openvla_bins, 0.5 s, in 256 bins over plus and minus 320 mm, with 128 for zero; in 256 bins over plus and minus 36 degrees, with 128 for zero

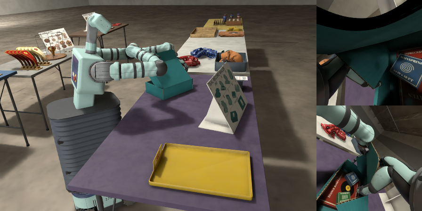R -24 -285 1745, 40 74 55, 79 -58 21, 58, tips 13 3 104, 17 74 105, 3 74 105. L 172 -254 1903, 4 94 33, -98 -3 20, 55, tips 14 -6 105, 17 -74 105, 4 -74 105. Base. Camera 698, -6 -90 -43

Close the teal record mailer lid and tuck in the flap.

128 128 128 128 128 128 173 127 129 128 128 128 128 128 128 128 130 132 125 129 128 129 183 128 128 128 128 128 128 128 128 128 128 128 128
